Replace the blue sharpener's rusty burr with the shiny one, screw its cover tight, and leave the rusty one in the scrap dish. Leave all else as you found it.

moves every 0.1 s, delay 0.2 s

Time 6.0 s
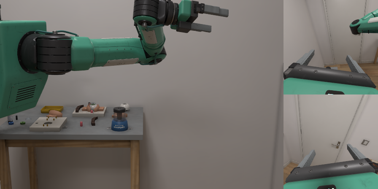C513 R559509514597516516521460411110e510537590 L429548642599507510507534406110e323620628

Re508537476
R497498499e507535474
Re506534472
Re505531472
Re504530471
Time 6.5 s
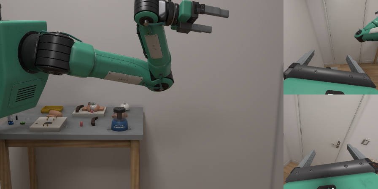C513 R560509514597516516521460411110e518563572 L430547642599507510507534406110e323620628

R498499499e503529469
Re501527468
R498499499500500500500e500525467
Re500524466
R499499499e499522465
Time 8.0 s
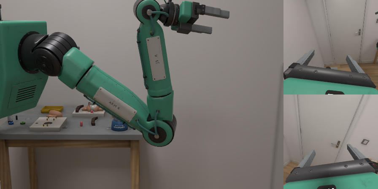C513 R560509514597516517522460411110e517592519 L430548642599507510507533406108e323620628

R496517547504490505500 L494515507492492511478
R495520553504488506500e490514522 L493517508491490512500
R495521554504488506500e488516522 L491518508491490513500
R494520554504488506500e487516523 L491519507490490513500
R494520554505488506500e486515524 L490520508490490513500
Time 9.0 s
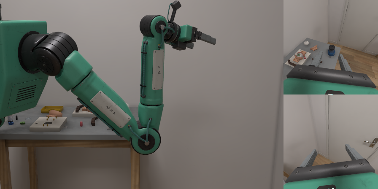C513 R556531569578530555561481423099e502607537 L422568651578554531531509405054e330617632

R487522552500486505500e482512517 L487527510491490513500e479479528
R484523551499486505500e483511515 L486527510490491513500e480479527
R482524549497485504500e484509512 L486528510490491513500e480478525
R479524548495485503500e487507510 L485529510490490513500e480478523
R476525546494484503500e489506508 L485530510491490513500e481478521
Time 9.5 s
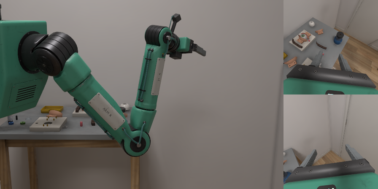C513 R549544597559537572580486442099e493613546 L416583656557576531546502411054e319607646

R473526544492484502500e492504506 L484531511491490513500e482478519
R472525539490484501500 L484532511490491513500e483478517
R471524535489484500500 L485529510491491511500e486479515
R470523530488484500500 L488523508493493509500e489482513
R469522526488485499500 L492515505495495506500e493486510
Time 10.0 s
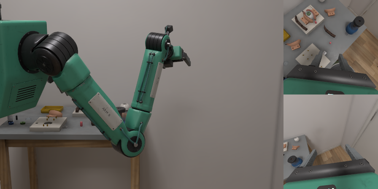C513 R536558620535552578594482470099e489614548 L409600662532591525562500421054e310595656

R470521522487485498500 L496507502
R470521520487485498500
R470520519487486498500
R470520519487486497500
R470520519487486497500
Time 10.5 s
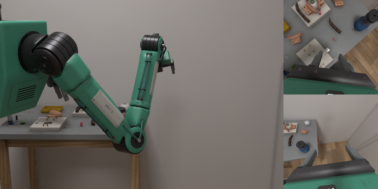C513 R520571633517569570597475501099e491613551 L407604664526594522565500424054e308592658

R470520519487486497500
R470519518487486498500
R470519518487486498500e503492515
R470520518487486497500
R471519518487486497500e504489516
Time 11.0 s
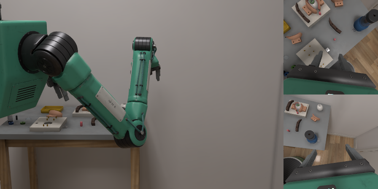C513 R504582643505584554591474532099e492610558 L407604664526594522565500424054e308592658

R471518518487486498500e511484514
R471519518487486498500e517478512
R471519517487486497500e518476514 L499499499
R471519517487486497500e515474518
R472520517487486498500e512474521
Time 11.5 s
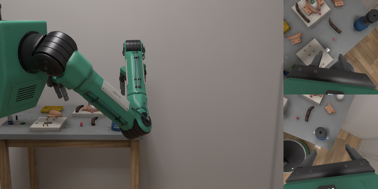C513 R489593653499595531578481559099e498601565 L407604664526594522565500424054e308592658

R474519516488487498500e508475522
R479518513490489498500e505479519
R483516510492491499500e503482516
R485516508493492499500e502484514
R487515507493492499500e501485514
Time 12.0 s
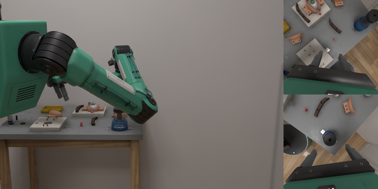C513 R478603661499599511564492577099e501590574 L407604664526594522565500424054e308592658

R489515506494493499500e501486513
R491512504495495499500e501488510
hold
hold
hold
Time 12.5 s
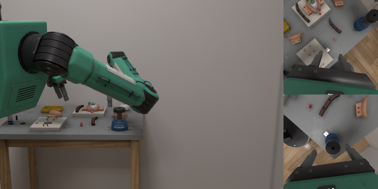C513 R472611664500600500554500584099e502582581 L407604664526594522565500424054e308592658

hold
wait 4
L499498498
hold
R499498499 L500499499
hold
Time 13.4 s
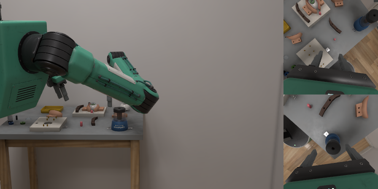C513 R472611664500600500554500584099e502582580 L406604664527594522565500424054e308592658

R500499499500500500474
R503507499
R506517500
R506523500
R505524499
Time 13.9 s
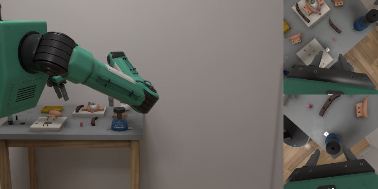C513 R473612664500600500554500584073e502583580 L407604664527594522565500424054e308592658

R503522499
R501517500
R500510499
R499503499
hold
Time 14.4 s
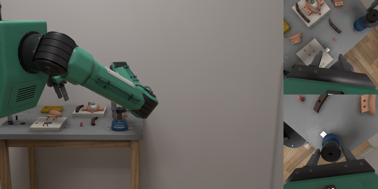C513 R475624664500600500554500584073e502587577 L407604664526594522565500424054e308592658

hold
R500499499501500500460
R500499499500500500460
R500499499500500500460
R499499499500500500490
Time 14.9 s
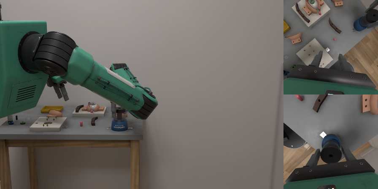C513 R475625664500600500554500584060e501587577 L407604664527594522565500424054e308592658

R499499499500498500490
R499499499500481500490
R499499499500459500500e508487502
R499499499501446500500
R499499499501443500500
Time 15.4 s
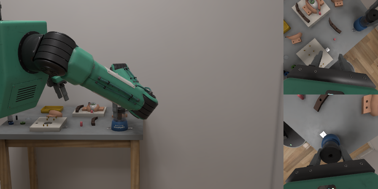C513 R475625664500600500538500592058e503585577 L407604664527594522565500424054e308592658

R499499499501443500500
R499499499501443500500e507486502
R499499499501443501500
R499499499501443501500
R498499499501443501500
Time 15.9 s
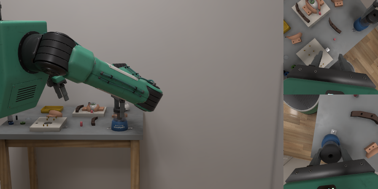C513 R475625664501600499439501579058e507577578 L407604664527594522565500424054e308592658

R498499499501443501500e505488502
R498499499501443501500
R498499499501443501500
R498499499501444502500
R498499499501444502500
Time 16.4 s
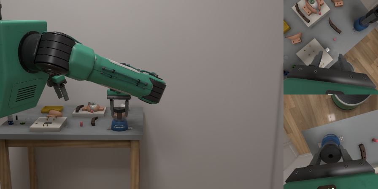C513 R476625664501600500401501487058e510571579 L407604664526594522565500424054e308592658

R498499499500443501500e503489503
R498499499500443501500
R498499499500444501500
R498499499500444500500
R498499499500443500500
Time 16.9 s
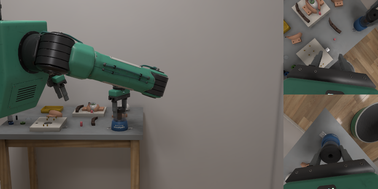C513 R476625664500600501452501412058e512567579 L407604664526594522565500424054e308592658

R498499498500443500500e501490504
R498499498500443500500
R497499498500443500500
R497499498501443501500
R497499498501445501500
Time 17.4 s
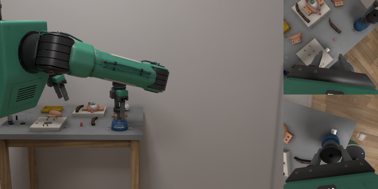C513 R476625664500600500560500420058e513562580 L407604664526594522565500424054e308592658

R497499498501462501500
R497499498500484501500
hold
hold
R499499499500500500500
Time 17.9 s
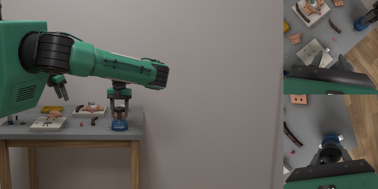C513 R476625665501600500596499474058e513560581 L407604664526594522565500424054e308592658

hold
hold
hold
R499499499500500500500
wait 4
R499499499500500500512
hold
hold
hold
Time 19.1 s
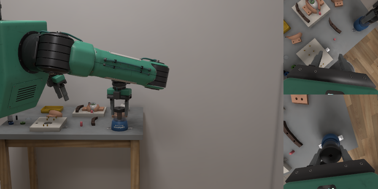C513 R476625664501600500597499474070e513560581 L407604664526594522565500424054e308592658

R500499499500511501500
R499499499500533501500
R499499498500550500500
R499499499500556499500
R500499500500557499500e497506501
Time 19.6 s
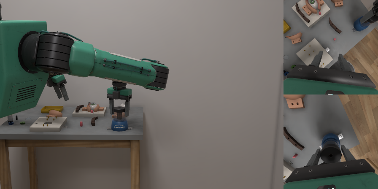C513 R475625664500600500584500445070e513563580 L407604664526594522565500424054e308592658

R499499499499557500500
R499499499500556500500
R500499499500556500500
R500499499499557500500
R500499500499557500500e496507502
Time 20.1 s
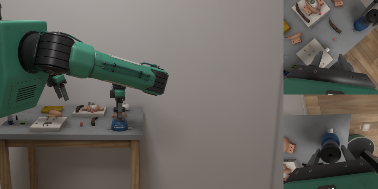C513 R475625664500600501495501400070e512567579 L407604664527594522565500424054e308592658

R499500500499556499500
R499498499499556499500
R499499499500556500500
R500499499500557500500
R500499499499557500500
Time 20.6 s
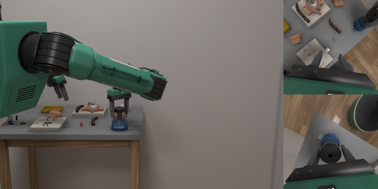C513 R475624664500600500411500454070e510572578 L407604664526594522565500424054e308592658

R500499499499557500500e494509501
R500499499500556500500
R499499499500556500500
R499499500499556500500
R500499500499557500500e492511502
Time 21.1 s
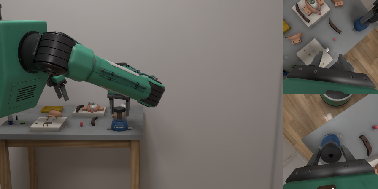C513 R476625664500600500416500554070e507578577 L407604664527594522565500424054e308592658

R500499499500546499500
R499499499500524499500
R499499499500507500500
R500499499
R500499499500499500460
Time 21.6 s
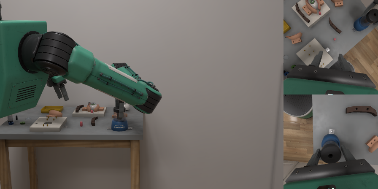C513 R475625664500600500473500596070e505582577 L407604664526594522565500424054e308592658

R500499500500500500460
R499499499500500500460
R499499499
hold
hold
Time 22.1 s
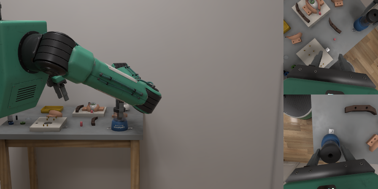C513 R475625664500600500474500597070e505582577 L407604664526594522565500424054e308592658

R500499499501500500460
R500499500500500500490
R500499500500489500490
R499499500501468500490
R499499499501451500500
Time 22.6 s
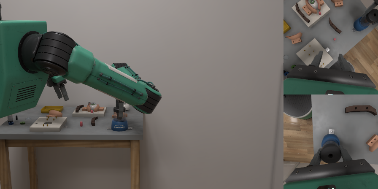C513 R476625664500600500473500596059e505582578 L407604664527594522565500424054e308592658

R499499499501444500500e507486502
R499499499501443500500
R499499499502443501500 L499499499
R499499499502443501500
R499499499501443501500
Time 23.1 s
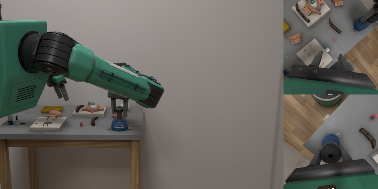C513 R476624664501600499407501537059e508575578 L407604664526594522565500424054e308592658

R499499499501444501500e505488502
R499499499501444502500
R499499499500443501500
R499499499500443501500
R499499499500444501500
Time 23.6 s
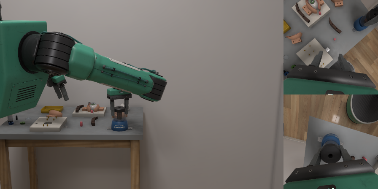C513 R476624664501600500422501438059e511569579 L406604664526594522565500424054e308592658

R499499499500444501500e502490503
R499499499500443501500
R499499499500443501500
R499499499500443501500
R499499499500443501500
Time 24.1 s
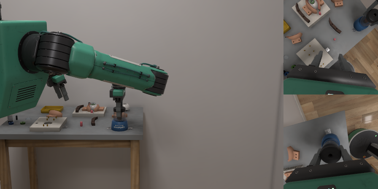C513 R476624664501600500504500400059e512565580 L407604664527594522565500424054e308592658

R499499499500444501500e501491503
R499499499500444501500
R499499499500454501500
R499499499500475501500
hold
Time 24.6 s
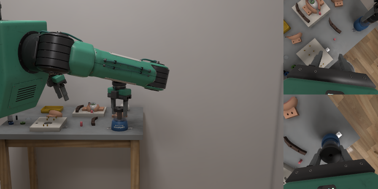C513 R476624664501600500592499461059e513561580 L407604664526594522565500424054e308592658

hold
R499499499500500501512
hold
hold
hold
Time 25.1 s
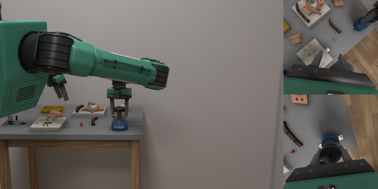C513 R476624664501600500597499474068e513560580 L407604664526594522565500424054e308592658

R500499499500503500500
R500499499500521500500
R499499499500543500500
R499499499500554500500e497506502
R500499500500556500500
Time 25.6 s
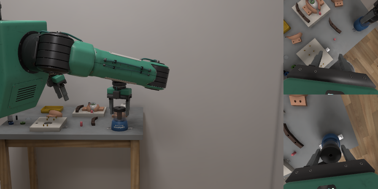C513 R476624664500600500589500454071e513562580 L407604664526594522565500424054e308592658

R500499500499557500500
R499499499499557500500
R499499499499556499500
R499499499500556499500e497506501
R499499499500556500500
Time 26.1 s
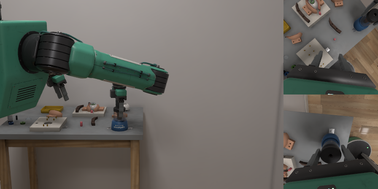C513 R476624664500600500515500401071e512565579 L407604664526594522565500424054e308592658

R500498500500557500500
R500499499499557500500
R499500499499557500500
R499499500499556500500e495508501
R500499499499556500500
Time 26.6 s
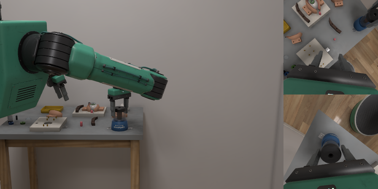C513 R476624664500600500416500446071e510571579 L407604664526594522565500424054e308592658

R500498499500557499500
R499500499500557500500
R500499499499556500500
R500499499499554500500e494509501
R499499499500536500500
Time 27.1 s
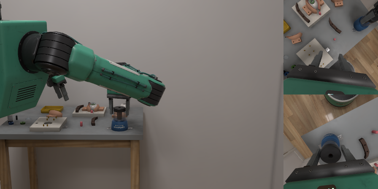C513 R476624664500600500411500545071e508577578 L407604664527594522565500424054e308592658

hold
R500499499500502500500
R500499499500500500460
R499499499500500500460
R499499499500500500460
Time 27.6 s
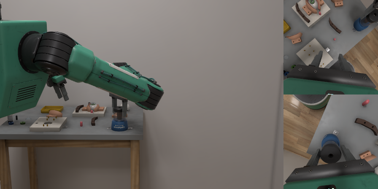C513 R476624664500600500437500578070e507578578 L407604664526594522565500424054e308592658

R499499499500499500490
R499499499500497500490
R499499499500479500490
R499499499501457500500
R499499499501446500500
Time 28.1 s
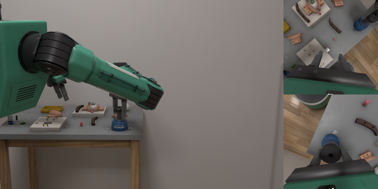C513 R476624664500600500433500575058e507578578 L407604664526594522565500424054e308592658

R499498499501444500500
R499498499501444500500e505487503
R499498499501443501500
R499498499501443501500
R499498499502443501500
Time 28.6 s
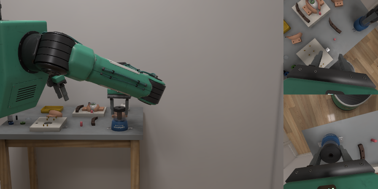C513 R476624664500600499401500485058e510571579 L407604664526594522565500424054e308592658

R499498499501443501500
R499497499501444501500e504487502
R499497499501444501500
R499497499500443501500
R499497499500443501500
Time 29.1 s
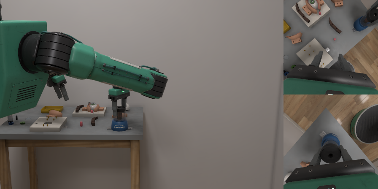C513 R476624664501600500454500411058e512567579 L407604664526594522565500424054e308592658

R499497499501444501500
R499496499501444501500
R499496499500443501500
R499496499501443501500e501490504
R499496499501446501500e501490504
